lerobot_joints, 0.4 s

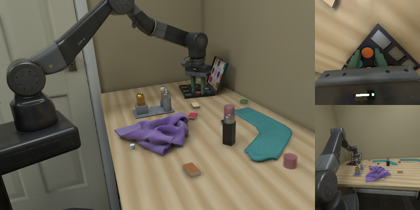R joints 6 66 47 0 67 -20, 736 -138 24, 0 -1 -100, -24 97 -1, 38. Torso joints 429. Base. Camera -64 -1005 391, 52 79 -34, 82 -57 -8
{"j1.pos": 6.0, "j2.pos": 65.6, "j3.pos": 47.0, "j4.pos": -0.4, "j5.pos": 67.3, "j6.pos": -19.6, "grip.pos": 34, "t1.pos": 429.1, "forward.pos": 0.0, "left.pos": 0.0, "turn_left.pos": 0.0}

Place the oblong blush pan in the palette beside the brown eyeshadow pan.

{"j1.pos": 7.2, "j2.pos": 62.2, "j3.pos": 49.1, "j4.pos": 0.1, "j5.pos": 68.6, "j6.pos": -22.0, "grip.pos": 34, "t1.pos": 429.1, "forward.pos": 0.1, "left.pos": 0.2, "turn_left.pos": 0.0}
